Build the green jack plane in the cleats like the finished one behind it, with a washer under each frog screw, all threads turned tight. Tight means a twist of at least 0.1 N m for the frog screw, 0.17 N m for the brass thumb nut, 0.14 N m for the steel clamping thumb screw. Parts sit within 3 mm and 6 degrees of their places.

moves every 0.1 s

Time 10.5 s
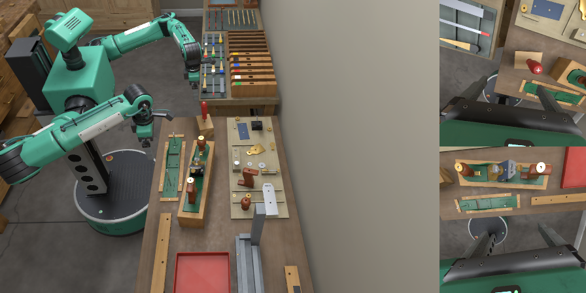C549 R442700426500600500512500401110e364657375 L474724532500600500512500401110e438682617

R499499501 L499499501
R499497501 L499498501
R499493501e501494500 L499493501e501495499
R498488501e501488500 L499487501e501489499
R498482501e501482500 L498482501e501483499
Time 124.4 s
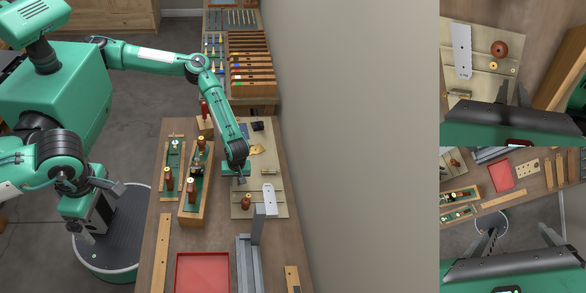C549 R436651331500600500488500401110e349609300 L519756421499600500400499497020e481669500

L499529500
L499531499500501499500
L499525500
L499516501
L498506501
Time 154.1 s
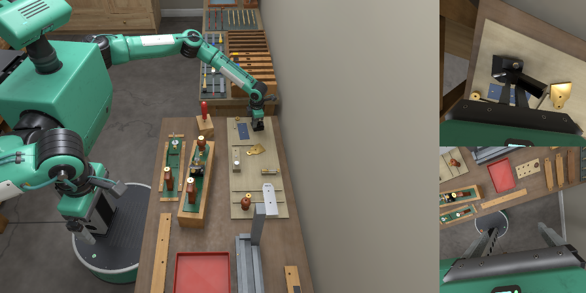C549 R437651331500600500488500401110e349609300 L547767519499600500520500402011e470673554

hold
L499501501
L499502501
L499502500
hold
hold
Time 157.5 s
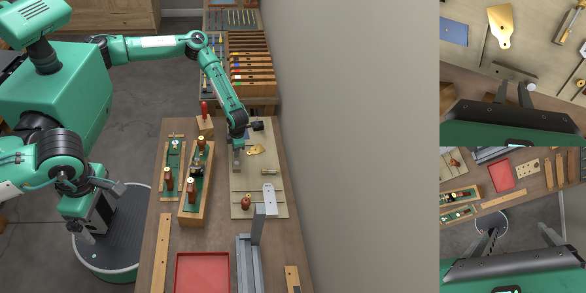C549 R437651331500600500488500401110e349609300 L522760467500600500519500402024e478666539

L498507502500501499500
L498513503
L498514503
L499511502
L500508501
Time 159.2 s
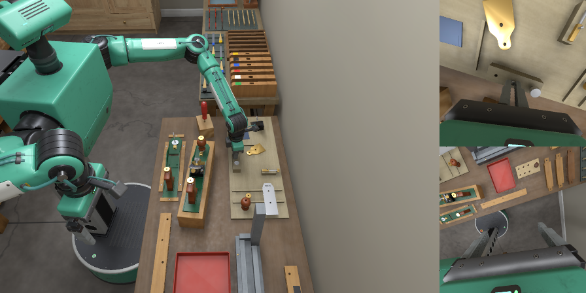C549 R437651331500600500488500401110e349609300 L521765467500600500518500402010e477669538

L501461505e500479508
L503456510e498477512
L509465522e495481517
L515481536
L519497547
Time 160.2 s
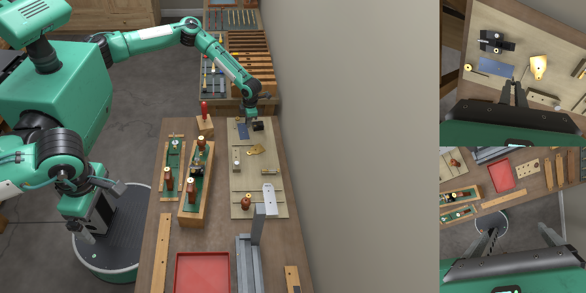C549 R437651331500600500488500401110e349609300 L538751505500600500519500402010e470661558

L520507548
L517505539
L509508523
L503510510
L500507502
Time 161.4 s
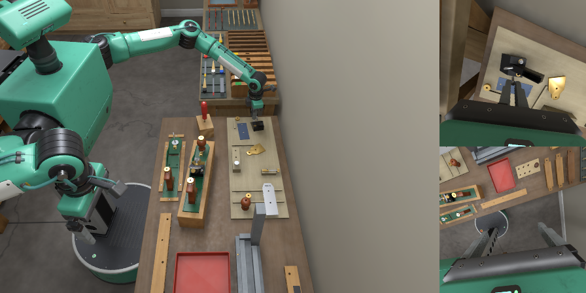C549 R437651331500600500488500401110e349609300 L546756522501600500520500402010e468665561

hold
hold
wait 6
L501503495
L504506490499501501500
L503508492
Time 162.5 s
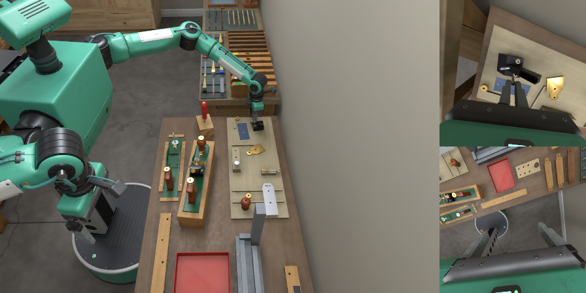C549 R437651331500600500488500401110e349609300 L547758520500600499519499402010e469667558

L501507498
L499504500
hold
hold
hold
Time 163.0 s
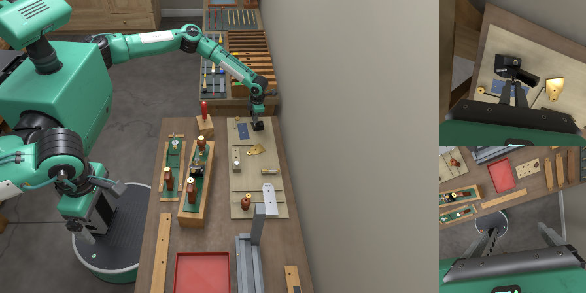C549 R437651331500600500488500401110e349609300 L547760519500600499519499402010e470668557

L500501500
L500503500
L499505501
L499504501
hold
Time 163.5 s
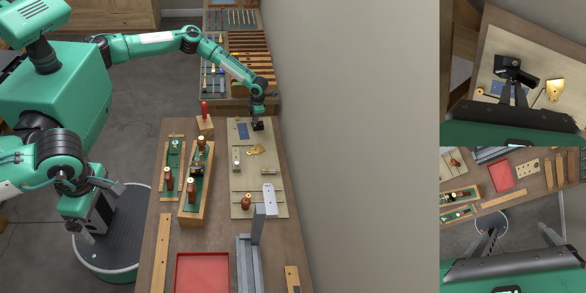C549 R436651331501600500488500401110e349609300 L548761519500600499519499402010e470669556

L499504501
hold
hold
L497496504
L496488507
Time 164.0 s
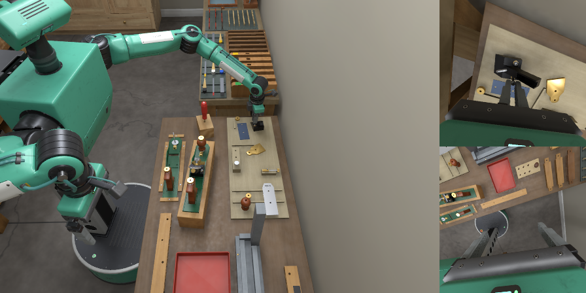C549 R437651331500600500488500401110e349609300 L547760520500600499519499402010e470669557

L495481510499500500500
L494481511
L495491508e499494504
L498502503
L499505501
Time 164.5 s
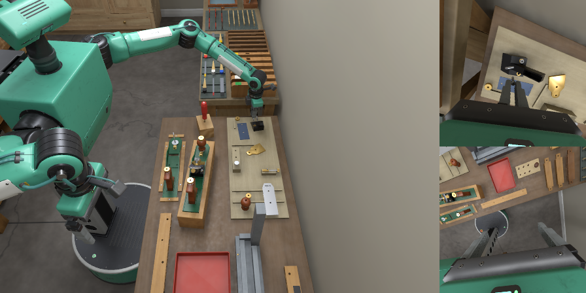C549 R436651331500600500488500401110e349609300 L546756523500600498519498402010e468665561

hold
hold
hold
L499499500
hold
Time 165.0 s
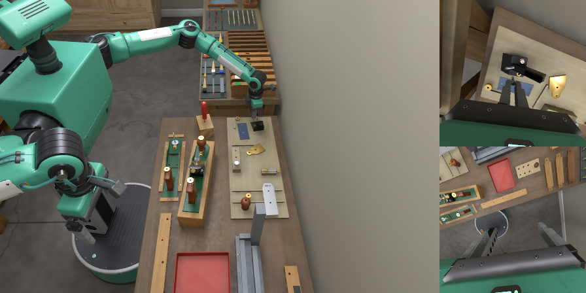C549 R437651331500600500488500401110e349609300 L546756523500600498519498402010e468666561

hold
hold
hold
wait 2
L502503494
L505507488500500499500
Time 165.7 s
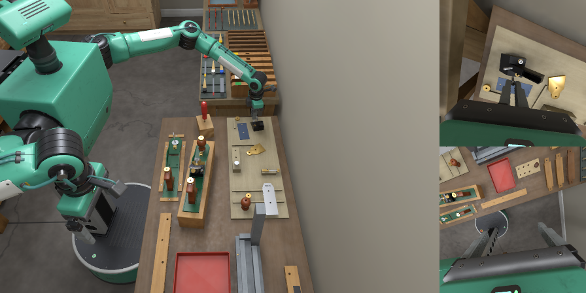C549 R437651331500600500488500401110e349609300 L546757521500600498519498402010e468666560

L504509489
L501508495
L499505499500500499500
hold
hold
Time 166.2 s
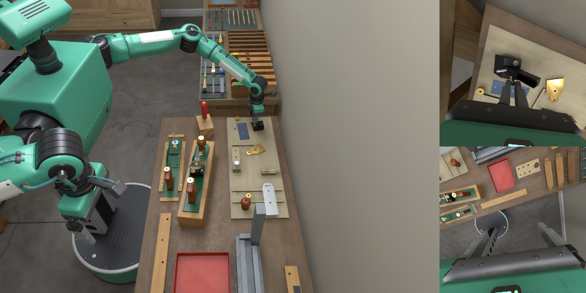C549 R437651331500600500488500401110e349609300 L547760519501600498519498402010e469668557

hold
L499501501
L499503501
L499504501
L499503500
hold
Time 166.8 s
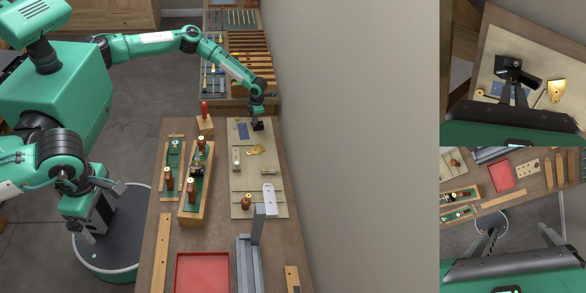C549 R437651331500600500488500401110e349609300 L547762519501600498519498402010e470669557

hold
hold
L499505501
L499510501
L499511500
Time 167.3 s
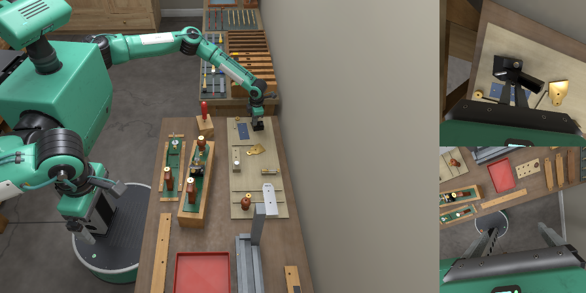C549 R437651331500600500488500401110e349609300 L547765519501600498519498402010e470671556

L499509500
L499506501
L499503501
L499501500
L499501500
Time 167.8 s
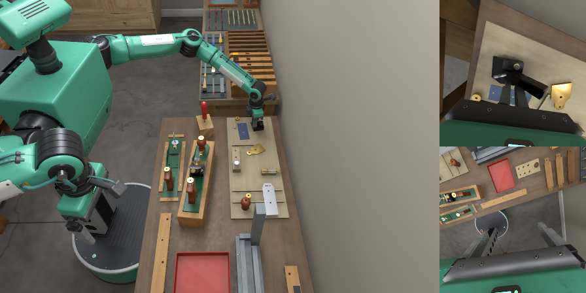C549 R436651331500600500488500401110e349609300 L547767519501600499519498402010e470673555

hold
hold
L499499500
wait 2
L499499501
L499499501500500500510
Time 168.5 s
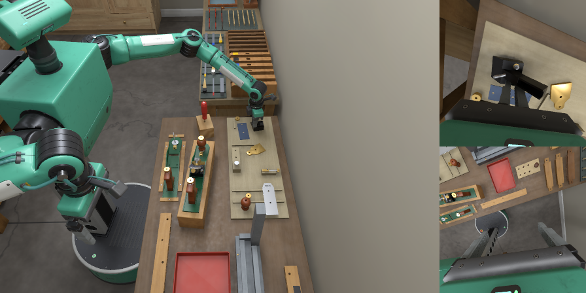C549 R437651331500600500488500401110e349609300 L547767519501600498519498402010e470673555

L499499501500500500508
hold
hold
L499495500
L499484500
L499473501500504500500
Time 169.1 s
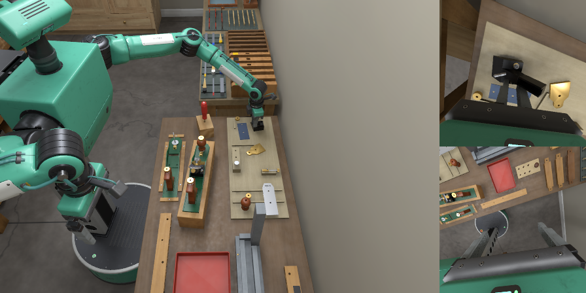C549 R437651331500600500488500401110e349609300 L547765519501600498519498402018e470672556

L501467502500514500500
L502469502500526500500
L504477502500538500500e502490498
L504485502501546500500e502494496
L505487501501549499500e502497496
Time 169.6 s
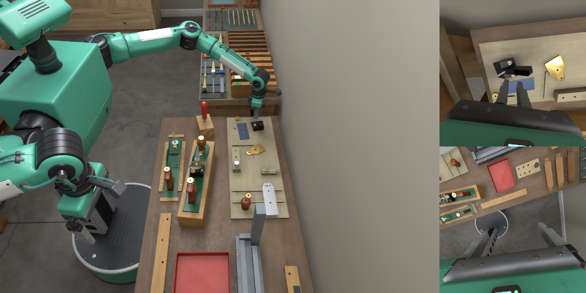C549 R437651331500600500488500401110e349609300 L549751520500600499465499406018e469665558

L505487502500549500515e504498494
L505487502500548500500e503496494
L504488502501546500500
L504489501501541499500
L503495501500532499500
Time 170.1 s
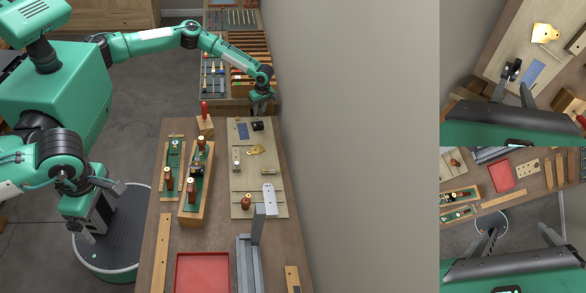C549 R437651331500600500488500401110e349609300 L552745521500600500406500465033e470664557

L501503501500518500500
L500507501
L499505501500501500500
hold
hold
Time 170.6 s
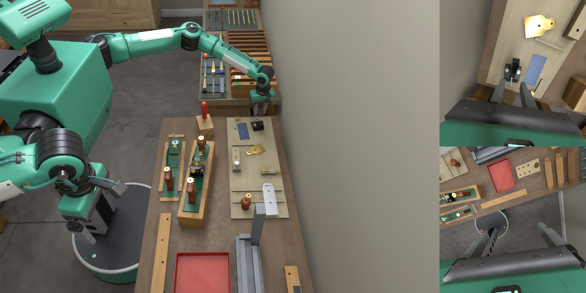C549 R437651331500600500488500401110e349609300 L553747521500600500402500481033e470665556

hold
hold
hold
L499499500
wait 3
L499508500
L499516500
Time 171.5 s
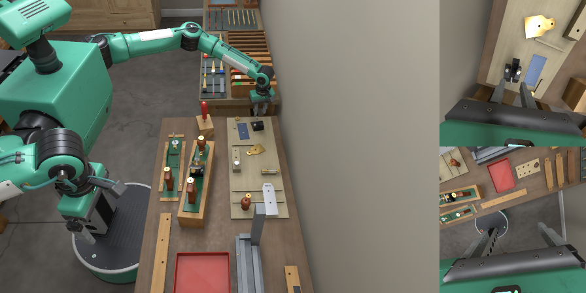C549 R437651331500600500488500401110e349609300 L553748521500600500402500481033e471666556

L499520500
L499520500e502509492
L499519500
L499518500
L499518501
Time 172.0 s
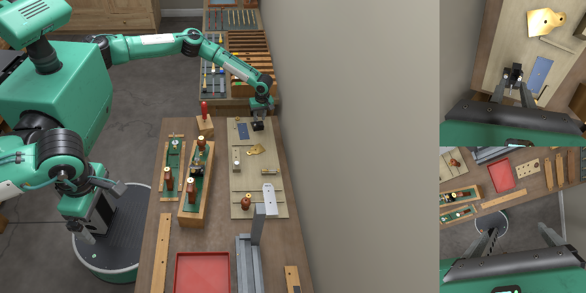C549 R437651331500600500488500401110e349609300 L553759521500600500402500481033e471672553

L499516501
L499511500
L499507500
hold
hold
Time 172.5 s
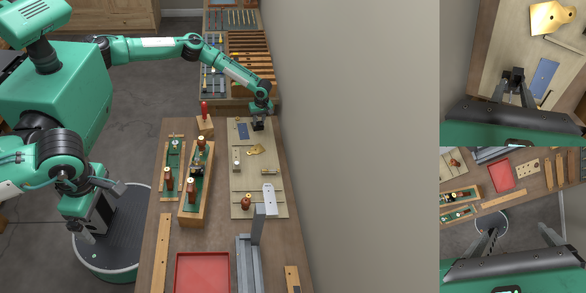C549 R437651331500600500488500401110e349609300 L553765521500600500402500481033e472675551

hold
hold
L499499501
L499499502
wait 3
L499499500500500500467
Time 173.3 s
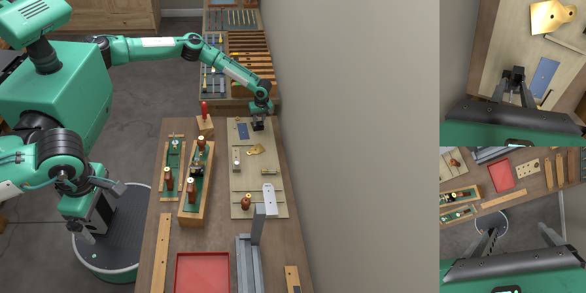C549 R437651331500600500488500401110e349609300 L553765521500600500402500481033e472675551

hold
hold
hold
L498492501
L497480500
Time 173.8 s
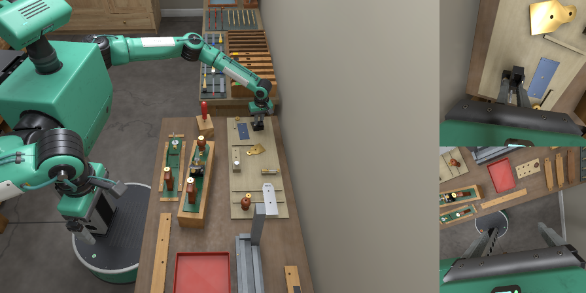C549 R437651331500600500488500401110e349609300 L553765521500600500402500481017e471675551

L488470494500501500500e496480514
L470468484e491476524
L456469478500502500500e488478528
L451472475500502500500e486480526
L450474474500502500500e488482520
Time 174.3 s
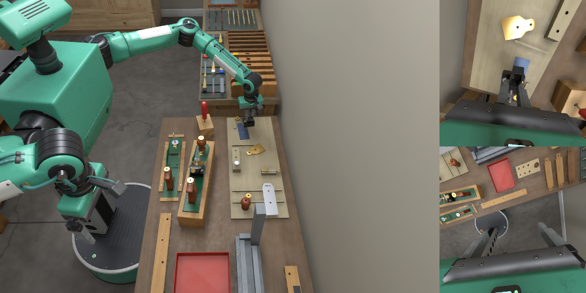C549 R436651331500600500488500401110e349609300 L537750512501600501401501483017e466663564

L449474472499503501500e490483516
L449474472499503501500
L449475473
L449473473500502500500
L449474473500503500500e497488503
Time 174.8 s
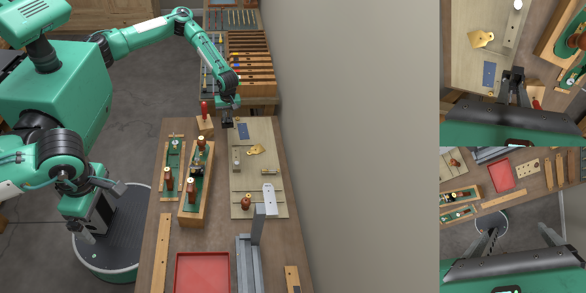C549 R437651331500600500488500401110e349609300 L509737497500600500401500488017e460656572

L449474473e500487499
L448474473500502501500e502488496
L449475473500503501500e504490494
L449480473e507492490
L449485472500502500500e511493485
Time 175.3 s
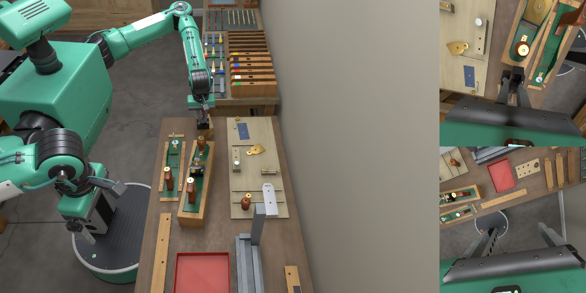C549 R437651331500600500488500401110e349609300 L482724483500600500400500492017e461649571

L447493472499503500500e513496481
L450507474e516504476
L455522477500502501500e519513471
L460534479500502501500
L464543481500502500500
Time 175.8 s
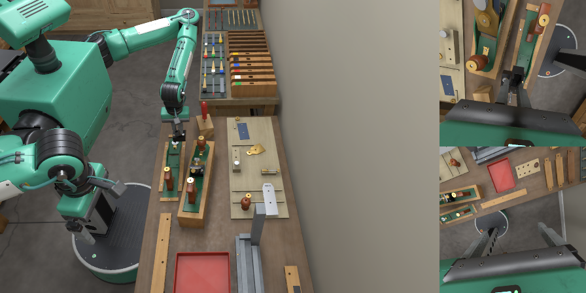C549 R437651331500600500488500401110e349609300 L457732469500600500400500496017e470654558

L470544485499502500500
L480541491
L489534496
L496523500500500500500e501515493
L498513501e501506496
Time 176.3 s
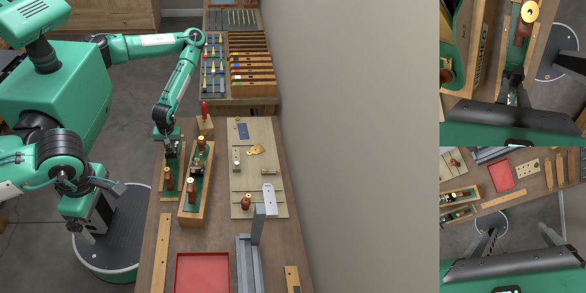C549 R437651331500600500488500401110e349609300 L448753464500600500400500498017e474669548

hold
hold
hold
hold
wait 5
L499502499
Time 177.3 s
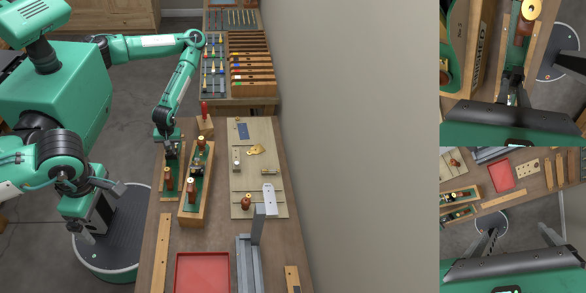C549 R437651331500600500488500401110e349609300 L448754464500600500400500498017e474669548

L499506497
L499508498
L499507500
L499504501
hold
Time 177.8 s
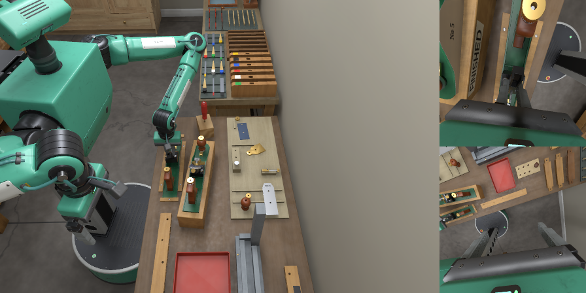C549 R437651331500600500488500401110e349609300 L448758463500600500400500498017e474672547

hold
hold
L500499501
L500501501
L499502501
L499502501
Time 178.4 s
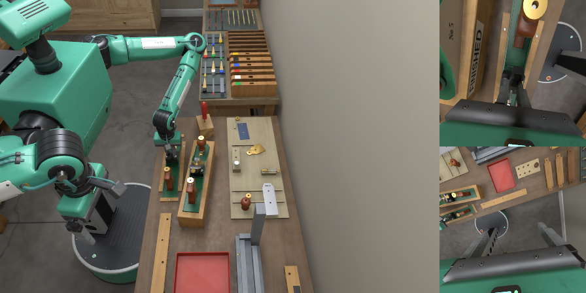C549 R437651331500600500488500401110e349609300 L448759463501600500400501498017e474673546

hold
hold
hold
L499499501
L499496501
L499494501
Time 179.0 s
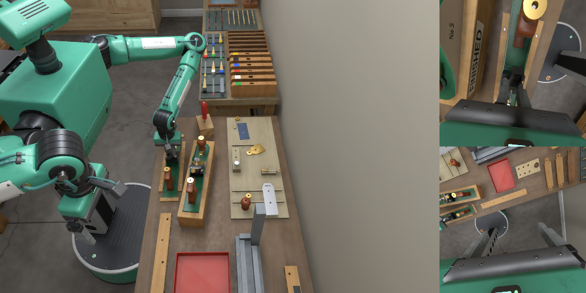C549 R437651331500600500488500401110e349609300 L448758463500600500400500498017e474672547

L499493501
L499495501
L499497501
hold
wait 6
L499501501
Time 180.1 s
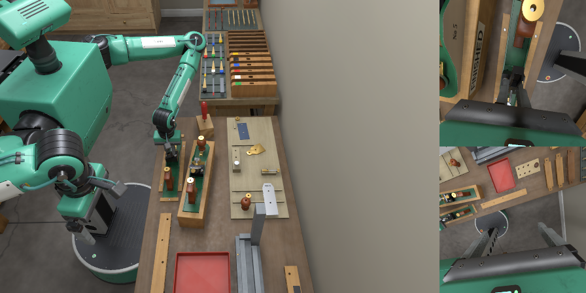C549 R437651331500600500488500401110e349609300 L448757463500600500400500498017e474672547

L498503501
hold
hold
hold
L499500501
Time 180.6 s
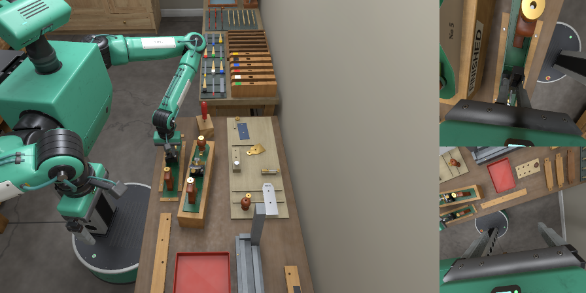C549 R437651331500600500488500401110e349609300 L448758463500600500400500498017e474672547

L499502501
L499502501
L500502501
L499503501
hold
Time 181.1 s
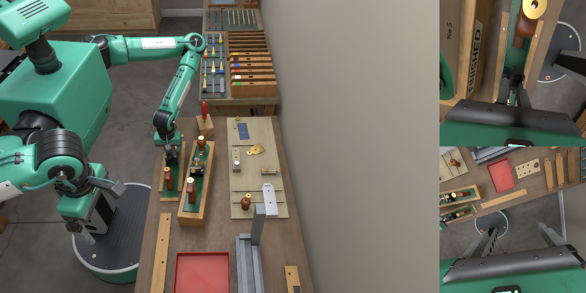C549 R437651331500600500488500401110e349609300 L448759463500600500400500498017e474673546

L499502501499500500500
hold
hold
L499499501
L499496501
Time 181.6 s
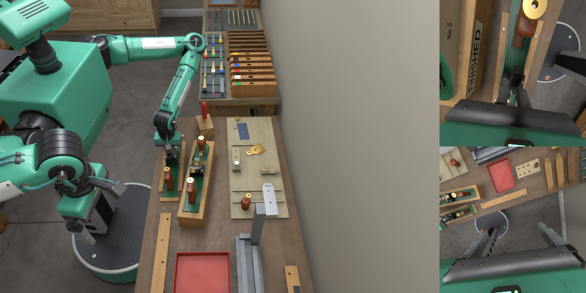C549 R437651331500600500488500401110e349609300 L448759463499600500400499498017e474673547

L499494501
L499493501
L499495501
hold
hold
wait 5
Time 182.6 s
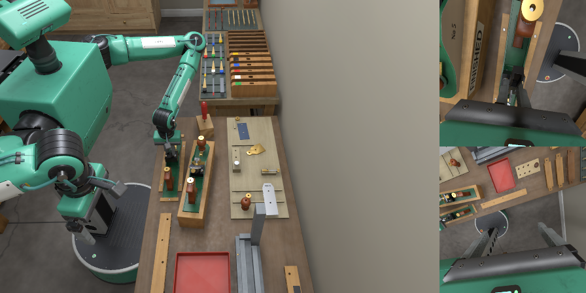C549 R437651331500600500488500401110e349609300 L448757463499600500400499498017e474672547

L500500501
L500502501499500499500
hold
hold
L500498501
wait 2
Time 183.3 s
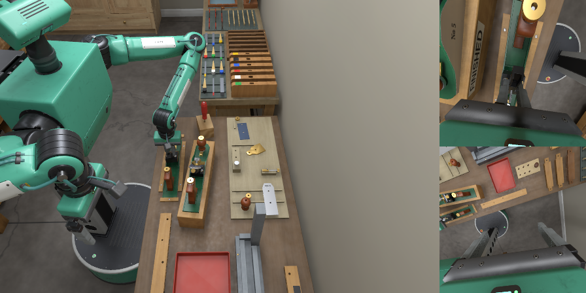C549 R437651331500600500488500401110e349609300 L448758463500600499400500498017e473673548

hold
L499501501
L499502501
L499503501
L499503501
hold
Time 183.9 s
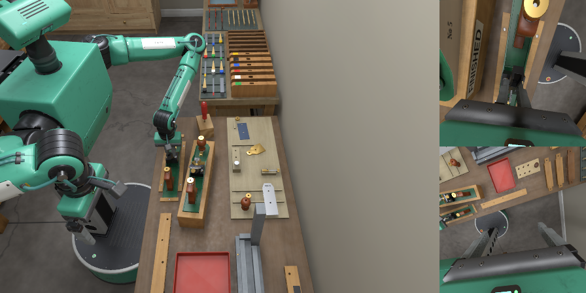C549 R437651331500600500488500401110e349609300 L448760463500600499400500498017e473674547

hold
hold
L499505501e501500497
L499511501
L499513501
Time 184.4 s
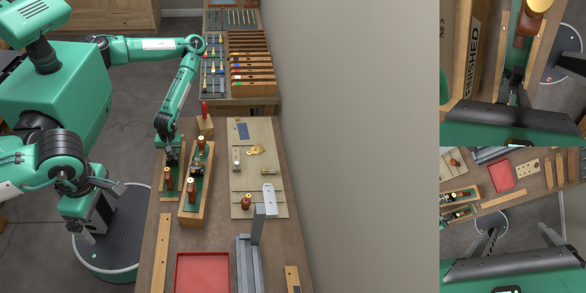C549 R437651331500600500488500401110e349609300 L448763463500600499400500498017e473675547

L499512501
L499508501
L499504501
hold
hold
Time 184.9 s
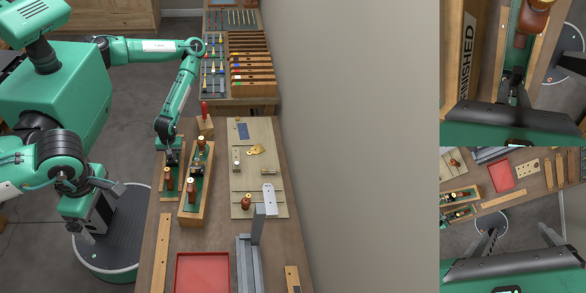C549 R437651331500600500488500401110e349609300 L448766463500600499400500498017e473677546

hold
L499500501
L499499501
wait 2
L499500500500500500500
hold
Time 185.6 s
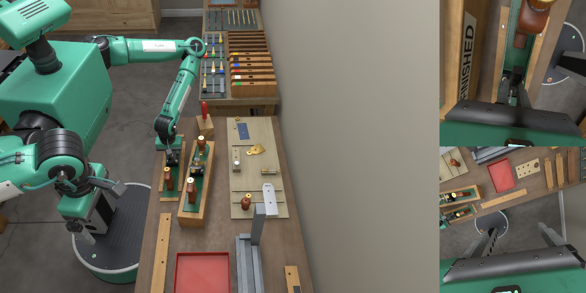C549 R437651331500600500488500401110e349609300 L448766463500600500400500498017e473677546

L499501500
hold
hold
L499499501
L499498501
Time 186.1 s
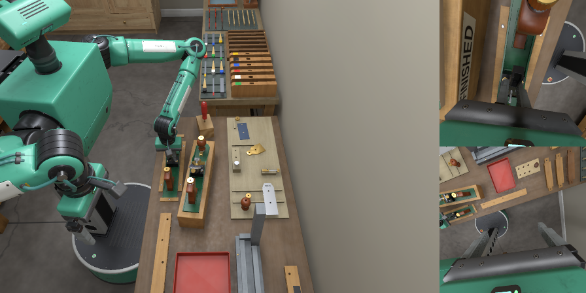C549 R437651331500600500488500401110e349609300 L448767463500600500400500498017e473677545

hold
hold
L499498500
hold
L500498500
hold
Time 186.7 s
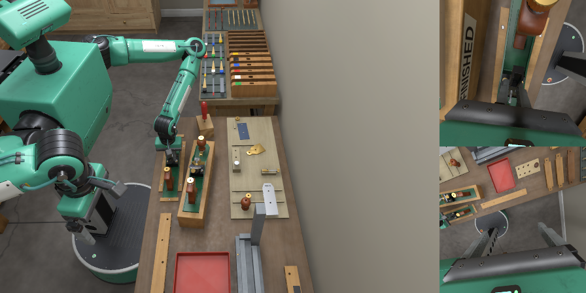C549 R437651331500600500488500401110e349609300 L448766463500600499400500498017e473677545

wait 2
L499499501
L499500501
L499501501
L499501501
L499501501
L499500501
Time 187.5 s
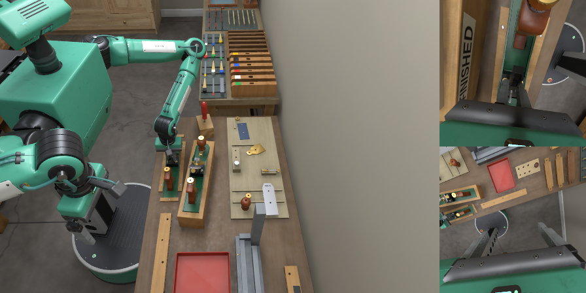C549 R437651331500600500488500401110e349609300 L448767463500600499400500498017e473678545

hold
hold
L499499501
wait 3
L499499501500500500510
L499499501500500500507
hold
L500500501
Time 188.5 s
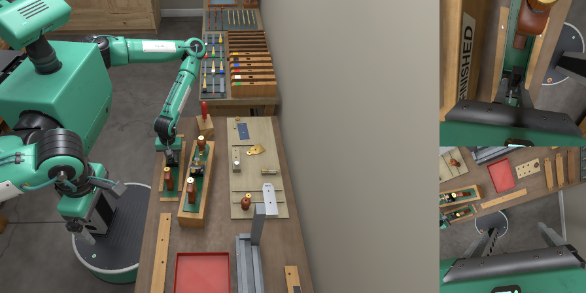C549 R437651331500600500488500401110e349609300 L448767463500600499400500498024e473678545

L500495501
L499484501
L500471502
L501458505500498500500
L505453511500494500500
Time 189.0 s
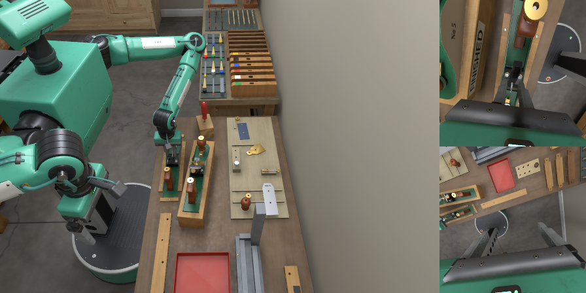C549 R437651331500600500488500401110e349609300 L448755464500600499400500496024e473671548

L512458522500487500500e489471530
L520467533500479500524e481472541
L526473542500473500500
L528477546500471501500
L529477548501470501500
